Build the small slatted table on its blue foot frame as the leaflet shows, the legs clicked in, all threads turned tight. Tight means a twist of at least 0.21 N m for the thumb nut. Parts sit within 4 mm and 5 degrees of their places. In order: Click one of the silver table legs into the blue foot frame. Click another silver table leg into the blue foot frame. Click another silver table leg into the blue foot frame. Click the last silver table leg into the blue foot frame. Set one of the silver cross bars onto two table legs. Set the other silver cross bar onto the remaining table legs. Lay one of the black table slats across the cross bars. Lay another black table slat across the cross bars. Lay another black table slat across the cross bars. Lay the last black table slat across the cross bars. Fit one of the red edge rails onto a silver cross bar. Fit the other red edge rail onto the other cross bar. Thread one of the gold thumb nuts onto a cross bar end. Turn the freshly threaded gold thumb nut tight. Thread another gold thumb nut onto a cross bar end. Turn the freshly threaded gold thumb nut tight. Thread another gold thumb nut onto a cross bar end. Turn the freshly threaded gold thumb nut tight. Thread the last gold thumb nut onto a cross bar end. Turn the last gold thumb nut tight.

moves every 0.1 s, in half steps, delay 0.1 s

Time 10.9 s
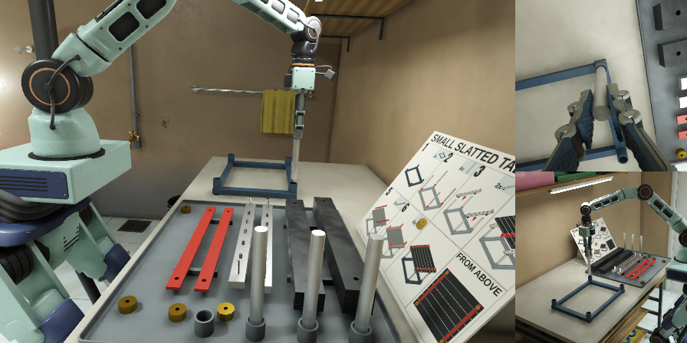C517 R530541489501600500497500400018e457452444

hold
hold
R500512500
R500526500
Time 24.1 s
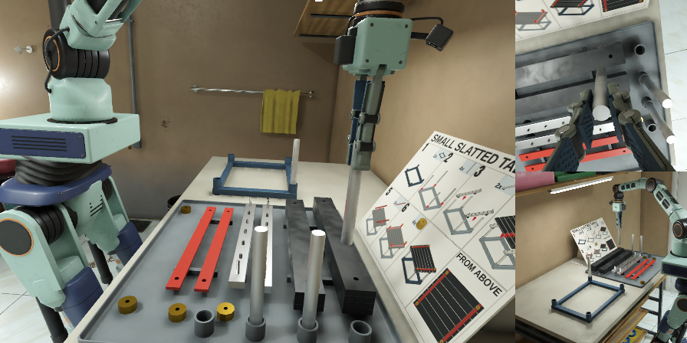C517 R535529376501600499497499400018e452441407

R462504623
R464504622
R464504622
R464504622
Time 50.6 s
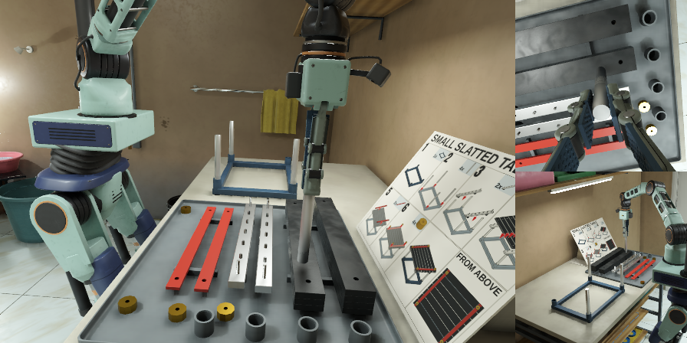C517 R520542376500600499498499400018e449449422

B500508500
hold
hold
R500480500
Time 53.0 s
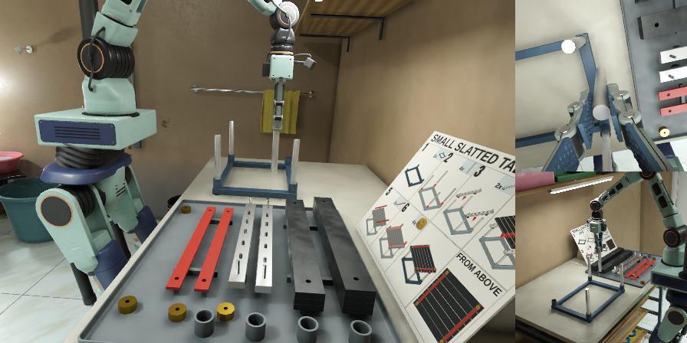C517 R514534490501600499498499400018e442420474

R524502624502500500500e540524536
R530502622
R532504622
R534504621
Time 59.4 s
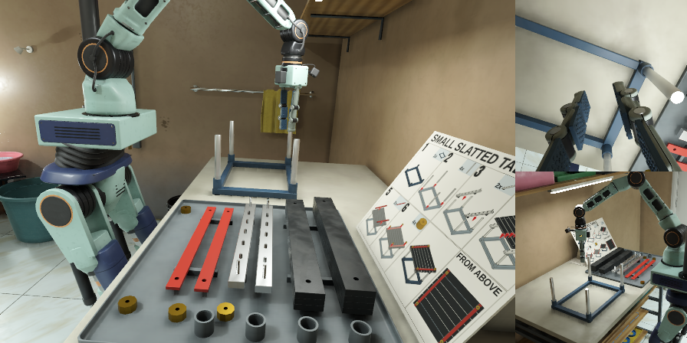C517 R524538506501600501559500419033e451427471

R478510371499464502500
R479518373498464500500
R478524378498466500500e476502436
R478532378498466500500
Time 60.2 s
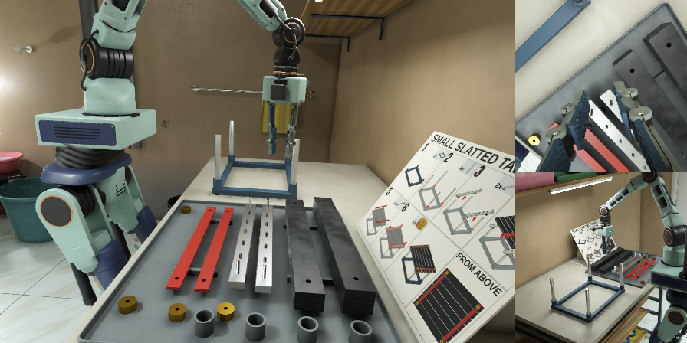C517 R514550452501600500592500460033e442430443

R481548381500464500500
R481546381500466498500
R480546385498468499500
R482542395498476499500
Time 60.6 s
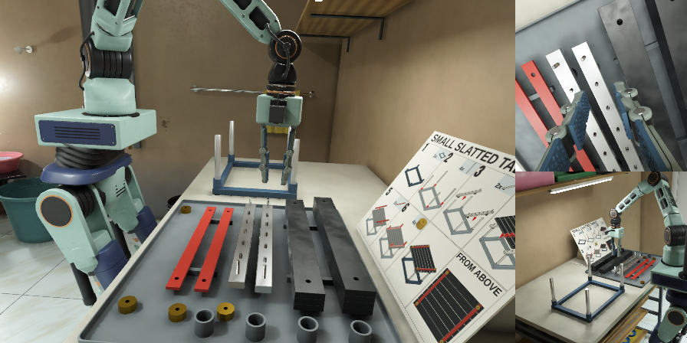C517 R509560426501600500599500486033e439438428

R486536409
R487528431498496500500
R490520453
R495510472
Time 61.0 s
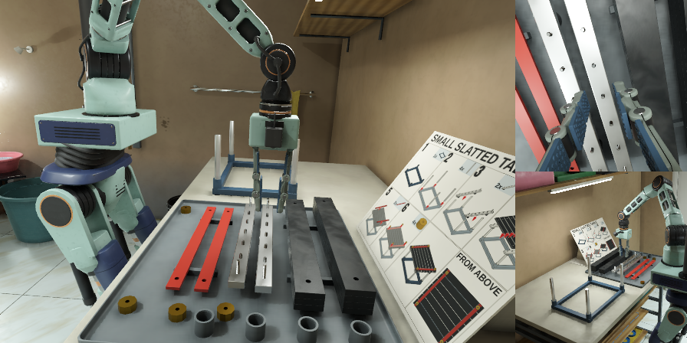C517 R506567409500600500600500494033e438444422

R499504488
hold
R500500500
hold
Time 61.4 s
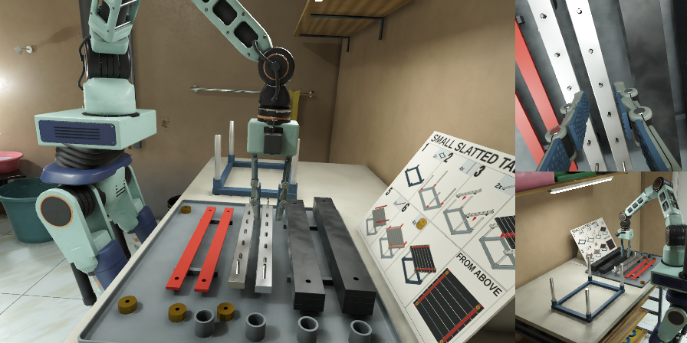C517 R506568405500600499600500494033e438445420

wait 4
R500500502
hold
hold
hold
R500514500e500512490
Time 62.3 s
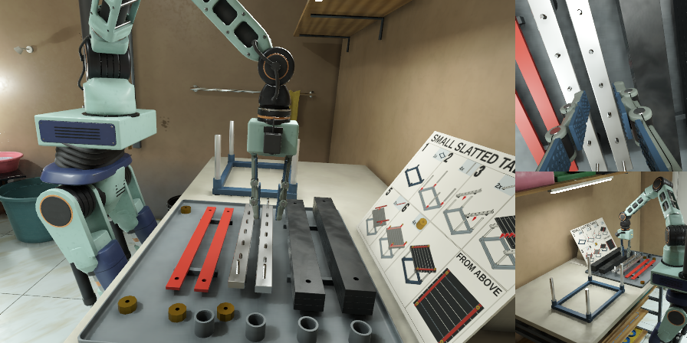C517 R506568405500600499600500494033e438445421

R500530500e505520486
R500546500e512526489
R500552500e516528490
R498546500e515524492
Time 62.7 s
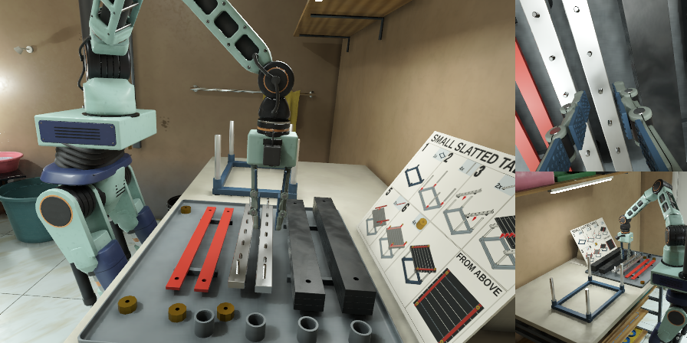C517 R506577405500600499600500494033e440451418

R500532500e511516495
R500524500e507512496
R500516500e503508497
Re502504500
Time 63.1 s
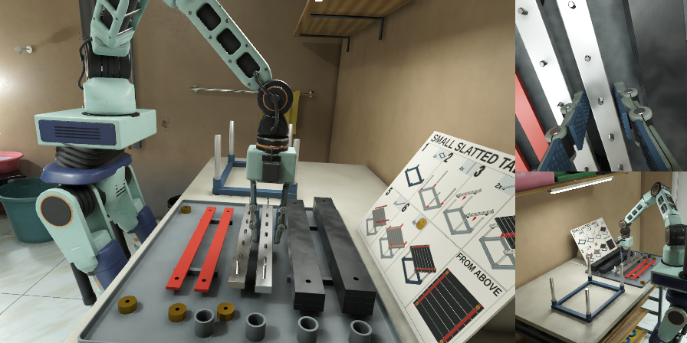C517 R506583405500600499600500494033e442454417

hold
R500500500
R500502500502500500483
hold
R500500500
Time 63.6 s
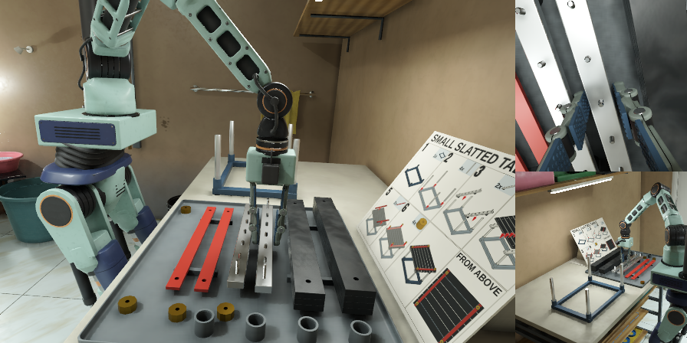C517 R506583405500600500600500494031e442454416

hold
hold
hold
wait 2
R500480500
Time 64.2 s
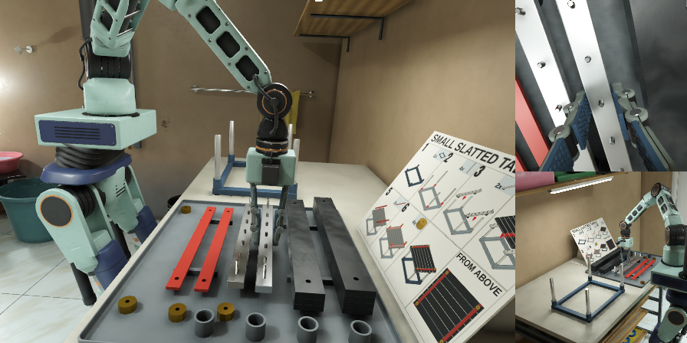C517 R506583405500600500600500494027e442454416

R500458502500502500500
R499438511500508500500
R498428527500516500500
R496430561500534500500
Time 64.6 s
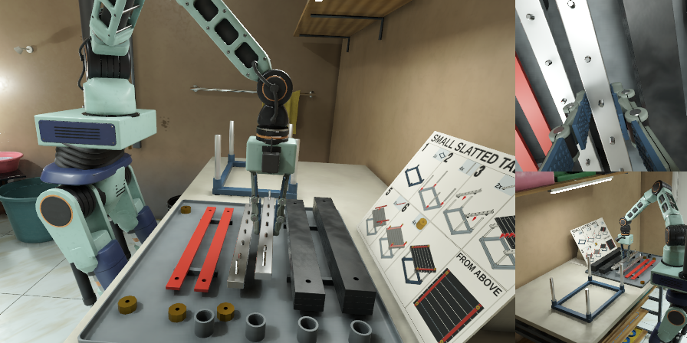C517 R506573407501600500599499490027e438446420

R494438592500552502500
R491442605500562502500
R491442605500564502500
R493442605502564501500
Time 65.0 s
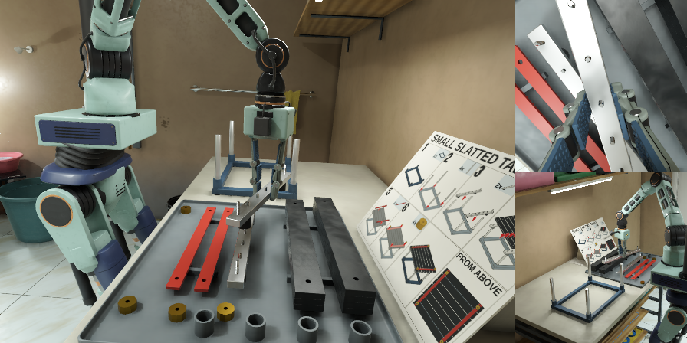C517 R504560426501600499588498452027e438431437

R494442609502564501500
R492442609502564501500
R491442607502562501500
R493444607502562501500
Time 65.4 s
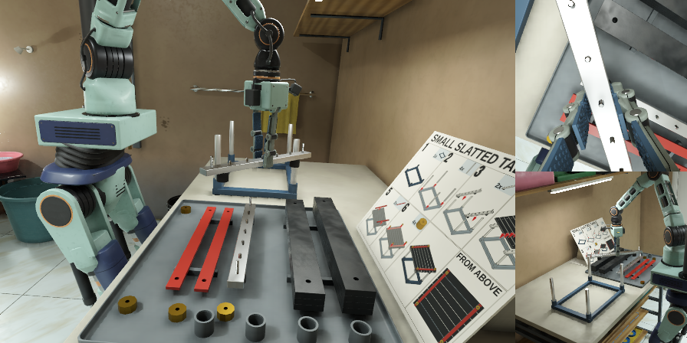C517 R503547450501600499555499417027e434420454

R495444606502562500500
R494448609500562500500
R493456607500558500500
R493470597502544501500e488490534
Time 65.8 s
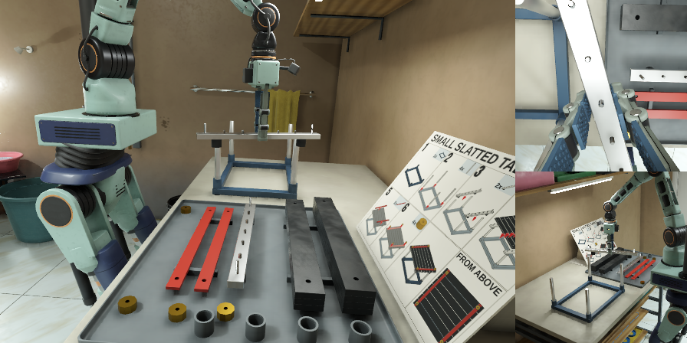C517 R501536473502600499512499401027e429414469

R496482583502526501500
R497494556502512500500
R499504537
R498506517
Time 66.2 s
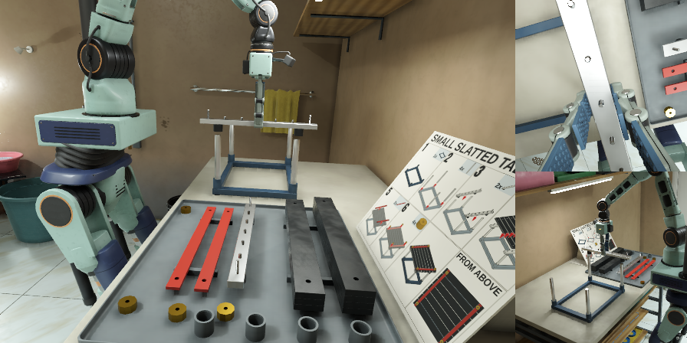C517 R500533489502600499494499400027e429414473

R499506504
hold
hold
hold
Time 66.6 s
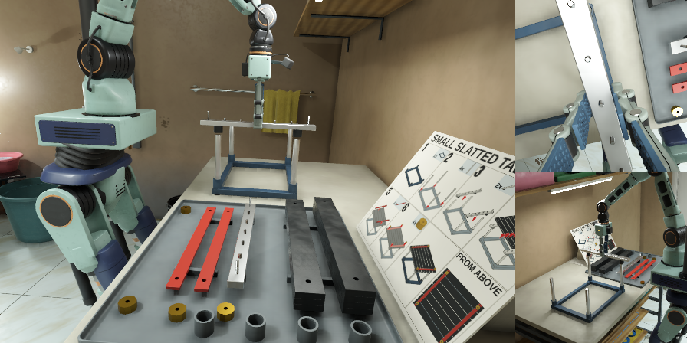C517 R500534491502600500494500400027e430414473

R500504498498500500500
R500510498
R500516500
R500518500
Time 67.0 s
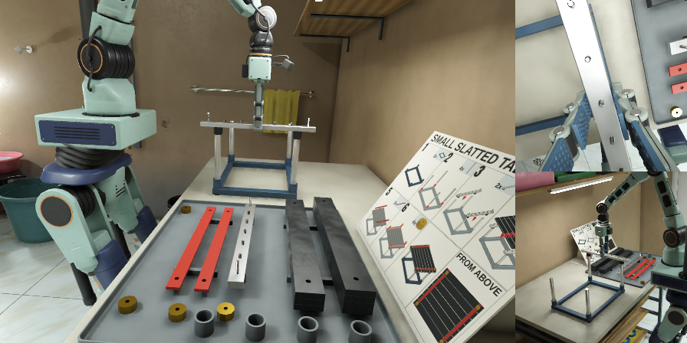C517 R500536490502600499494499400027e431415473

R500518500
R500518500
R500518500
R500516500
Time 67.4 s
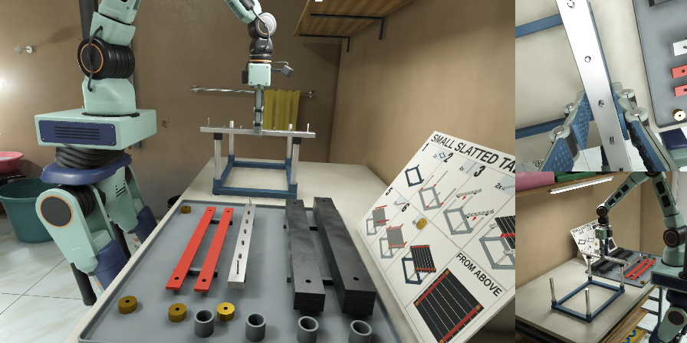C517 R500540490502600499494499400027e434416472

R500510500
hold
hold
R500502500498498500514
hold
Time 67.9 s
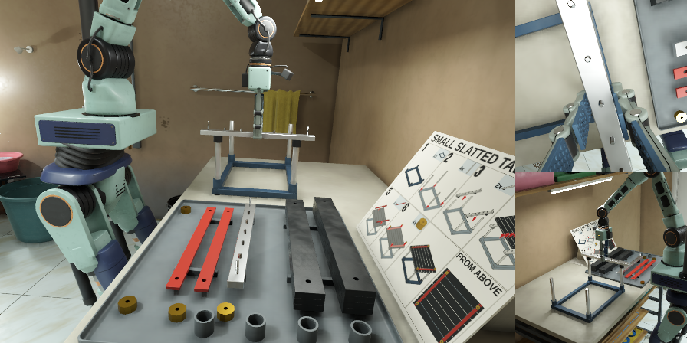C517 R500542490502600499494499400027e435416472

R500502500500500500500
hold
hold
hold
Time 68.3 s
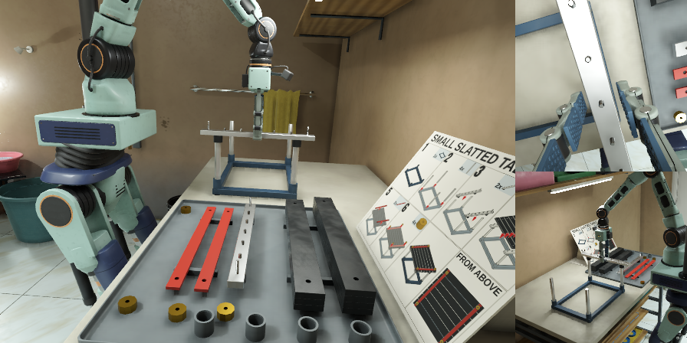C517 R500542490502600499494499400041e435416472

R500484500
R500468500
R500462498
R500466492500498502500
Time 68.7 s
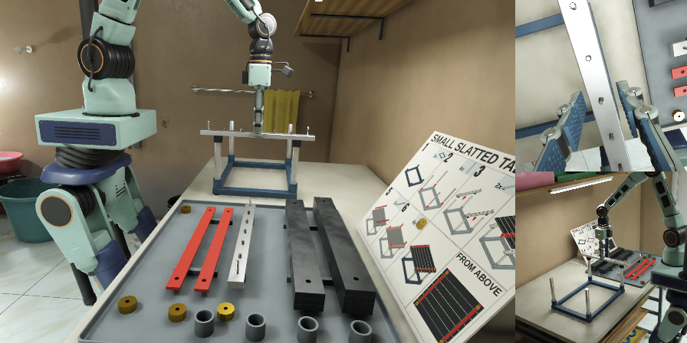C517 R500538490502600499494499400041e431415473

R499474469500486502500
R496486443500472500500
R495500415500456500500
R494514392500442500500
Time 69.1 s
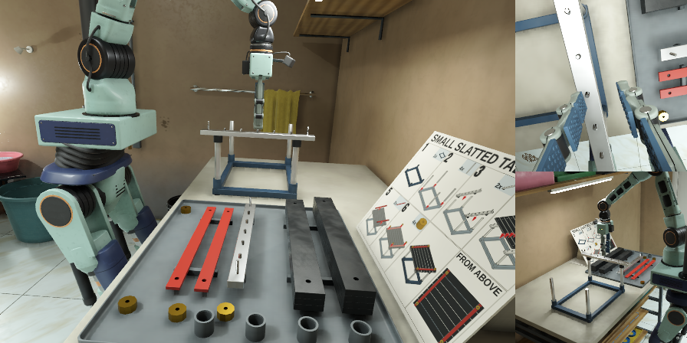C517 R500533484501600499505499400041e428414471

R494534382500434502500
R492550383500430502500e514520431
R492562383500426500500
R492564383500426498500
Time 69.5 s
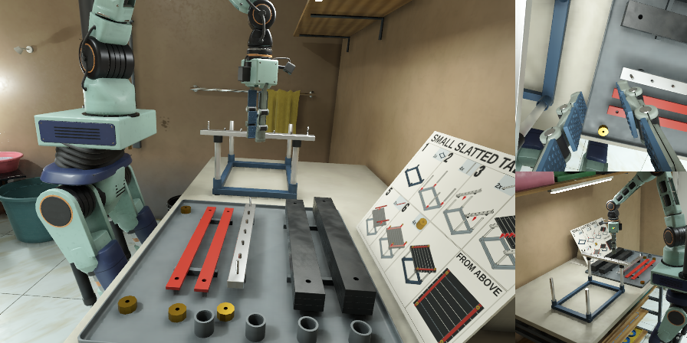C517 R498541456500600500556500417041e430418455

R493564386498428499500
R493564388498428499500
R493564386498428500500
R493562388498430499500
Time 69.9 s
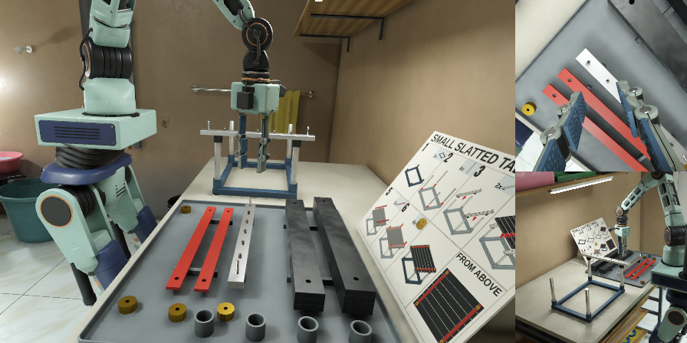C517 R496555431500600500591500458041e432428436

R494554402498446499500
R495542423498464499500
R497530447498480499500
R498518467
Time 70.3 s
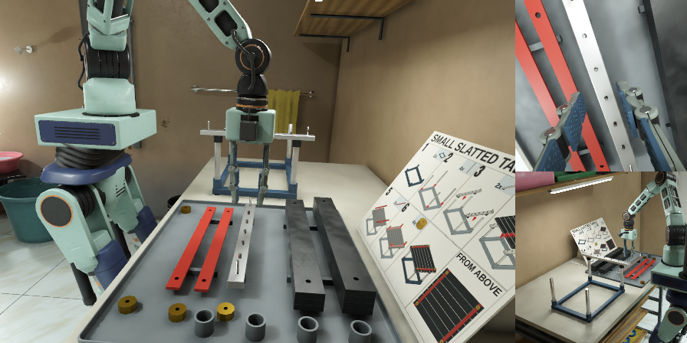C517 R495565413500600500600500491041e432436425

R500510482
R500504492
hold
hold
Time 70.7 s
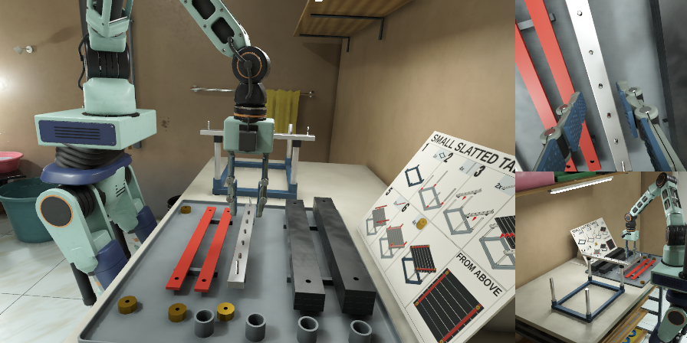C517 R495568408501600500600499494041e432439423

R500500500
hold
R500504500
R500516500
R498530500
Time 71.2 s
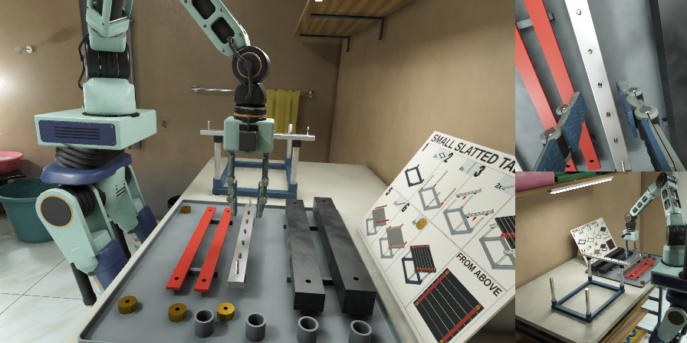C517 R495569408501600499600499494041e433439422

R498544500500502502500
R498552500
R500546500
R500534500
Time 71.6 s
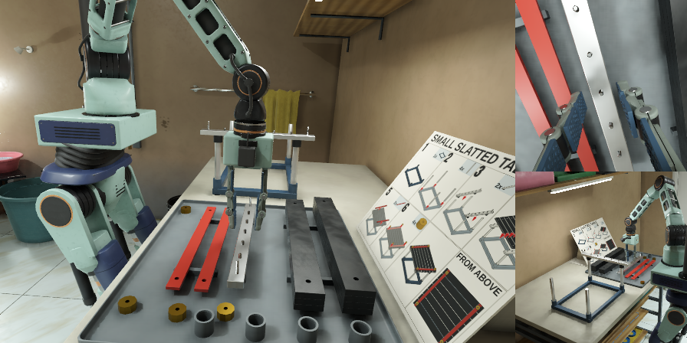C517 R494577408500600500600500493041e436444421

R500522500
R500516502
hold
R498502500
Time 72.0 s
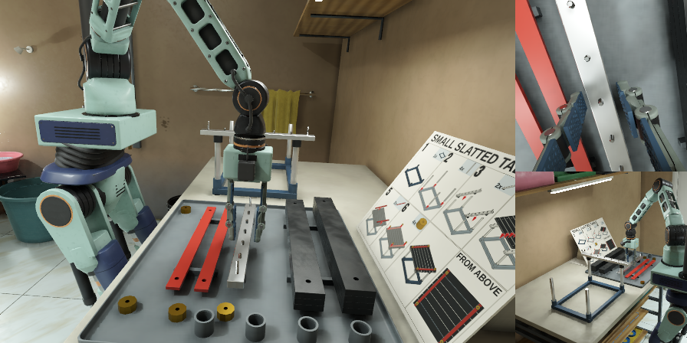C517 R495583408500600500600500493041e439447419

hold
R500500498500500500475
R500500500
hold
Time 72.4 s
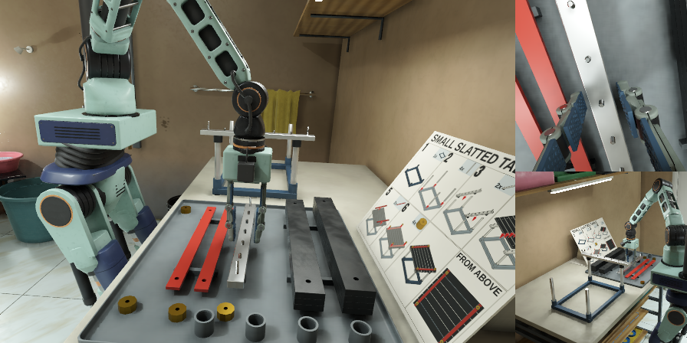C517 R494583408500600499600500493041e439447419

hold
hold
hold
hold
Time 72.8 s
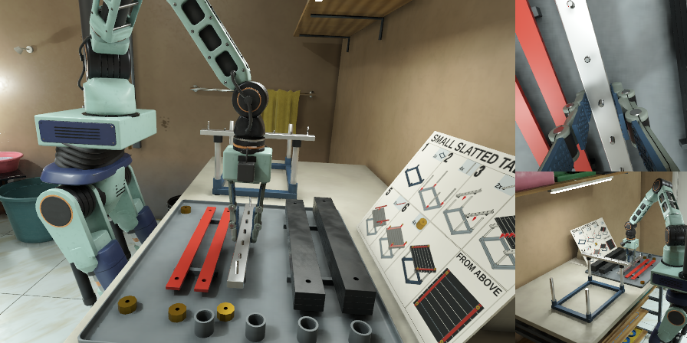C517 R494583408500600499600500493027e439447419

hold
R500480500e487490499
R500456502e479476505
R501430514500506500500e475456523
R503412530500514500500e474442537
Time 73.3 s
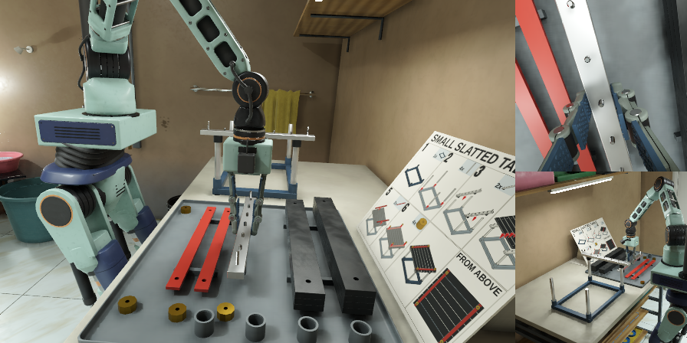C517 R494575409500600499600500492027e435442422

R504398550500522500500e474434552
R504394565500528502500
R506394573500532502500
R507394577502534501500
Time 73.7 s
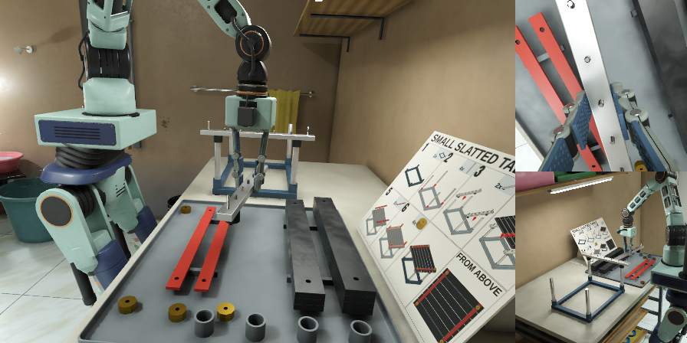C517 R495552422500600499596499472027e429427435

R505398579502534501500
R507404585502534501500
R508420599500534502500
R507440612500534502500
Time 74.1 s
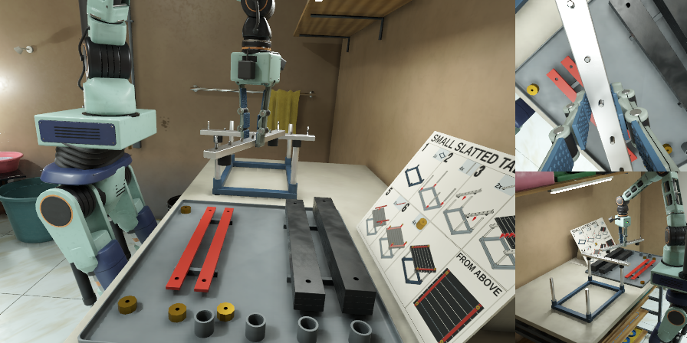C517 R496534438500600499587499451027e424418448

R509462621502532501500
R508476626502532500500
R509484628502534500500
R509488630502534500500
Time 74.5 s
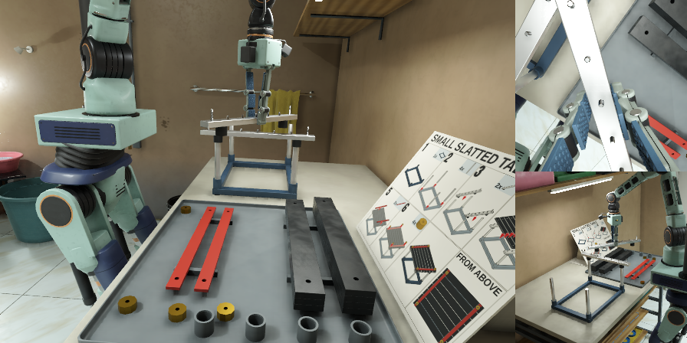C517 R498526468500600499570499428027e422413464

R509490630502534501500e517502527
R509490628502532501500e522504523
R507490628502532500500e527506526
R507492630502534500500
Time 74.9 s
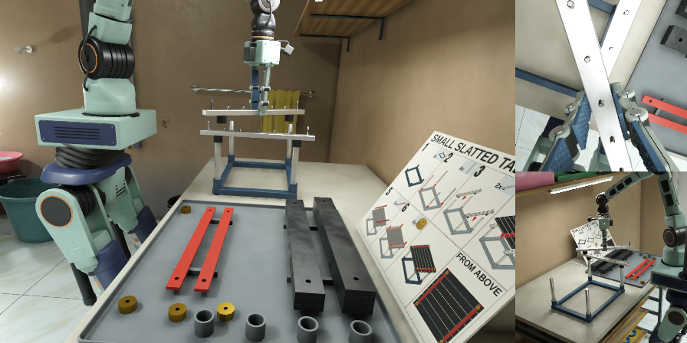C517 R500524496500600500550500413027e427413470

R507500630500534500500
R509506628500534500500
R509512628501534498500
R509514628501534498500
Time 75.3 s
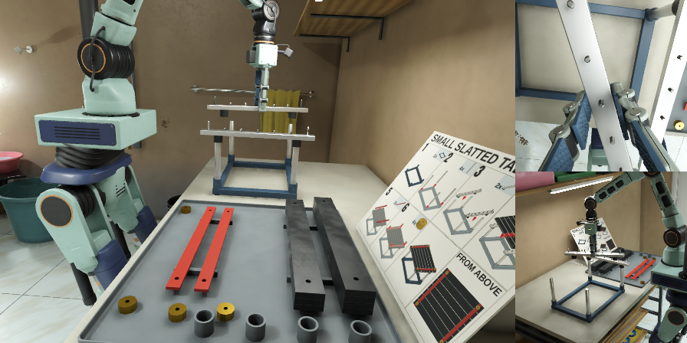C517 R502525524500600500525500403027e438417479

R509516628502532500500
R509516628502532500500
R509516628501532498500
R506516626501528498500e542544570
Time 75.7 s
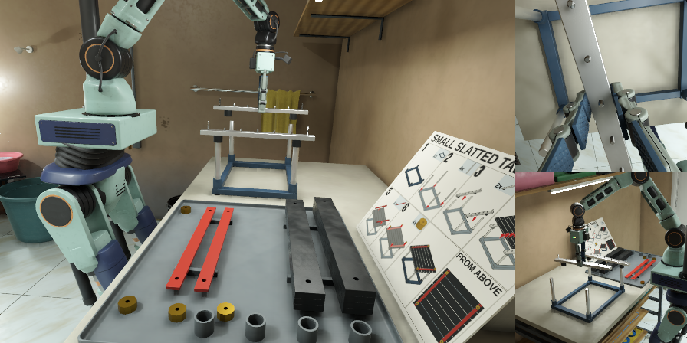C517 R504528549500600500504500400027e446423490

R507516614501516498500
R507514595
R504512567
R504512542
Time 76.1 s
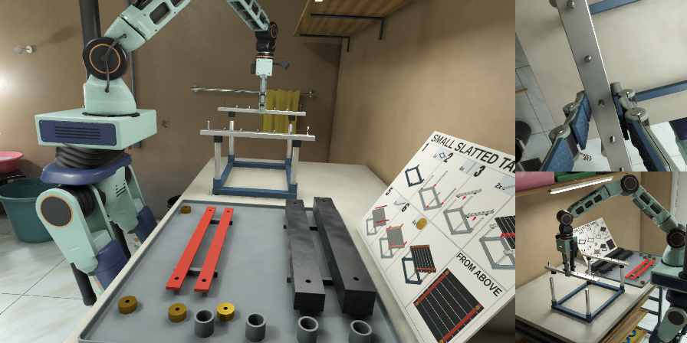C517 R505532573501600500494500400027e455434507

R503510520
R501506506
hold
R500500498
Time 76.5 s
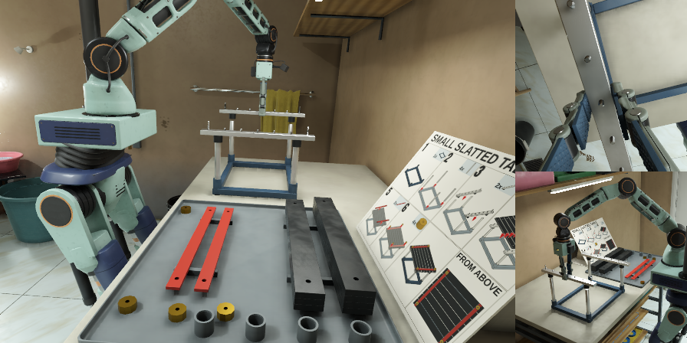C517 R506534576501600500494500400027e456436509

hold
hold
R500504500
R500510498
R500516498
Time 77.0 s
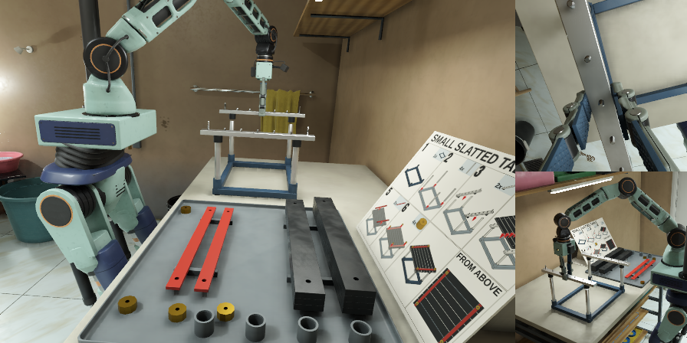C517 R506534576501600501494501400027e456436509

R500518498
R500520500
R500520500
R500518500
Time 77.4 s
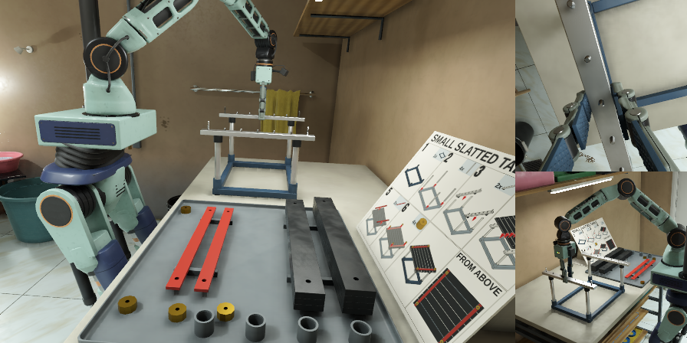C517 R506538575501600500494501400027e457437509

R500516500
R500508500
R500502500500502500500
hold
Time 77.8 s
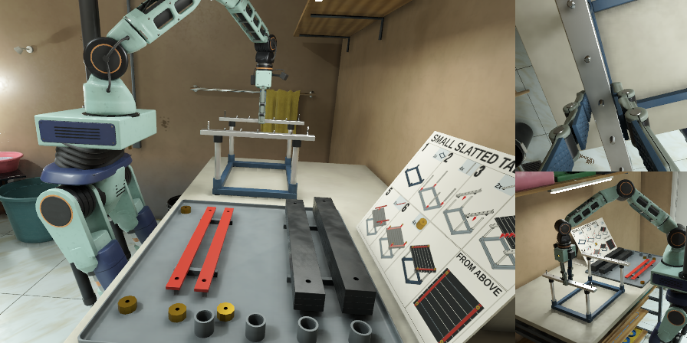C517 R506541576501600501494501400027e457438510

hold
R500502500500500500514
hold
hold
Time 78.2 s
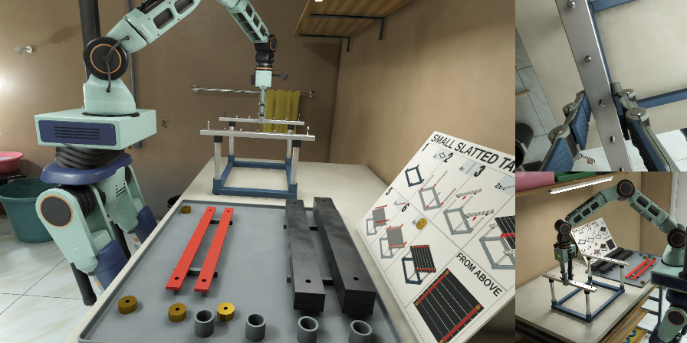C517 R506542576501600500494501400036e458438510

hold
hold
hold
R500486500
R501470498
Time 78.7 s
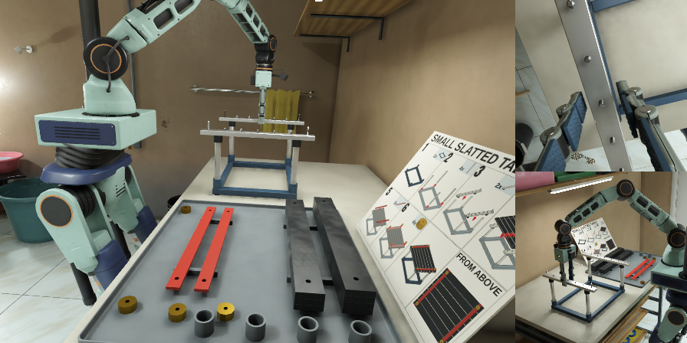C517 R506541576501600500494500400041e457438510

R503464495
R503470487
R506476468500494500500
R511480446500486500500
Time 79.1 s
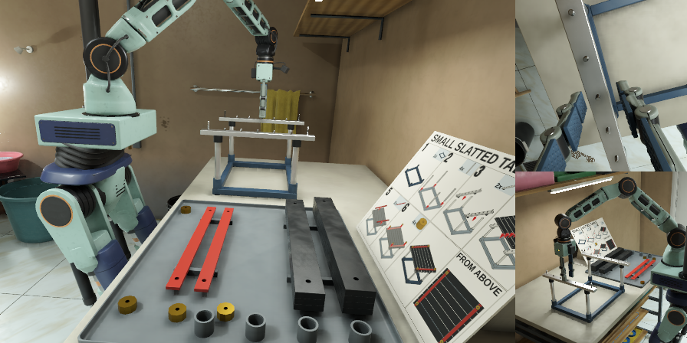C517 R506534572501600500495501400041e455434506

R519484419500478500500e498478441
R524490397500472502517
R526492382500468502500
R527494374499464502500
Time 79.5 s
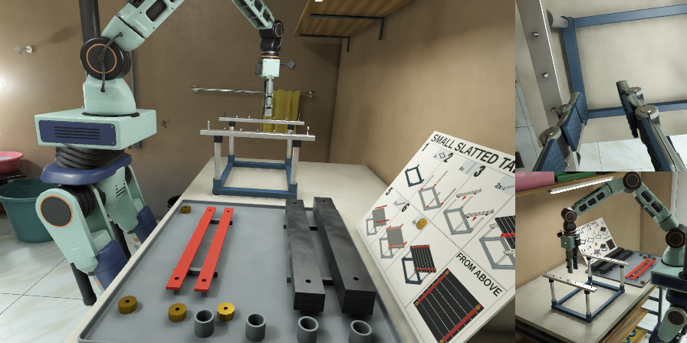C517 R511531551501600501515501401050e454429492

R527494374498462500500
R528494373500464500500
R528494373500464500500
R528494373498464500500e491498432
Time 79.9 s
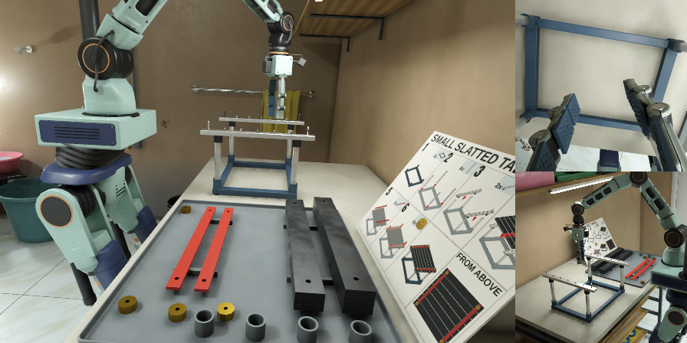C517 R517530523501600501542501409058e450425477

R528496373498464500500
R528500373499464502500
R527506374498464500500
R529514375500464500500
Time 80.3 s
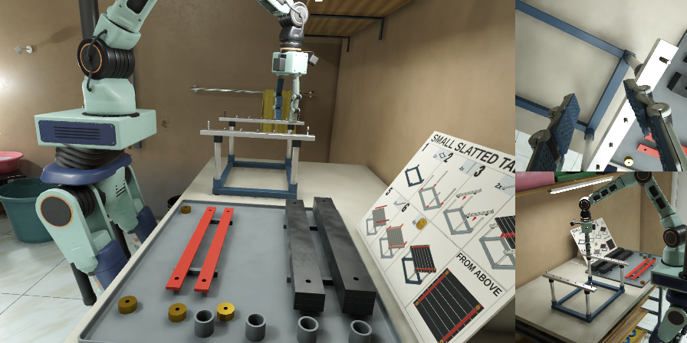C517 R523530496500600501565500424058e449427463

R529522375500464500500
R527530378498464499500
R527534378498464499500e509534436
R527536378498464499500
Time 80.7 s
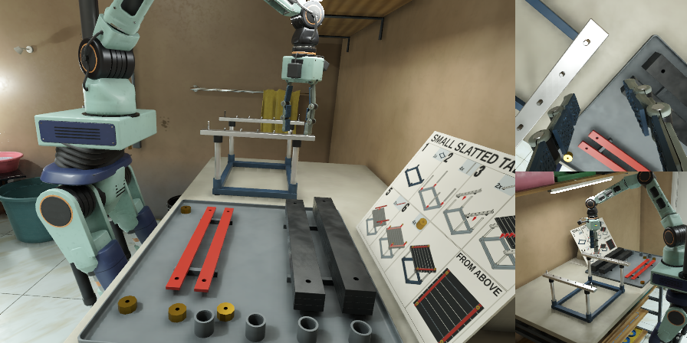C517 R529536469500600500583500444058e450433449

R527540378500464498500
R526540382500464498500
R526540380498464499500
R528540380498464499500
